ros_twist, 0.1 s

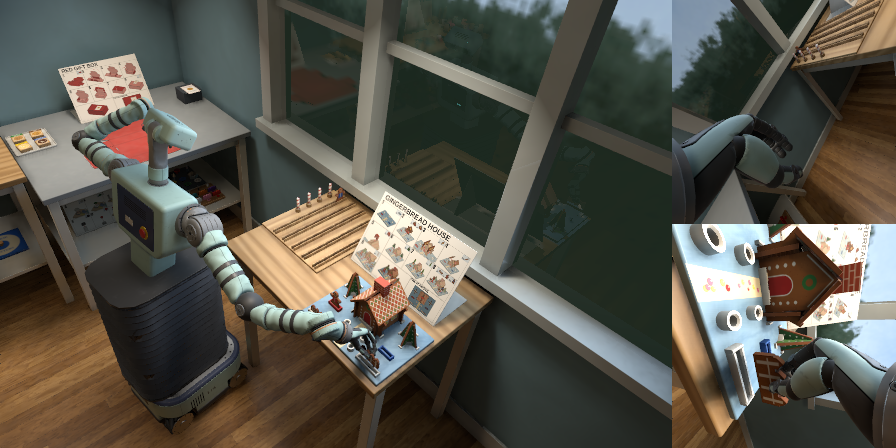R 175 -880 79, 4 -62 -79, 100 -1 5, 2, tips 13 34 105, 18 49 107, 3 48 107. L 336 328 220, 0 0 -100, -88 48 0, 22, tips 12 -22 105, 18 -57 105, 4 -57 105. Base. Camera -578 -1328 1297, 60 49 -64, 66 -75 5

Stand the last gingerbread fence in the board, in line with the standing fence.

right_twist: {linear: {x: 0.000, y: 0.000, z: 0.000}, angular: {x: 0.00, y: 0.00, z: 0.00}}
right_gripper: {position: 0.000}
right_thumb: {thumb_x: 0.000, thumb_y: 0.000, thumb_z: 0.000}
right_index: {index_x: 0.000, index_y: 0.000, index_z: 0.000}
right_middle: {middle_x: 0.000, middle_y: 0.000, middle_z: 0.000}
left_twist: {linear: {x: 0.000, y: 0.000, z: 0.000}, angular: {x: 0.00, y: 0.00, z: 0.00}}
left_gripper: {position: 0.022}
left_thumb: {thumb_x: 0.000, thumb_y: 0.000, thumb_z: 0.000}
left_index: {index_x: 0.000, index_y: 0.000, index_z: 0.000}
left_middle: {middle_x: 0.000, middle_y: 0.000, middle_z: 0.000}
cmd_vel: {linear: {x: 0.000, y: 0.000}, angular: {z: 0.00}}
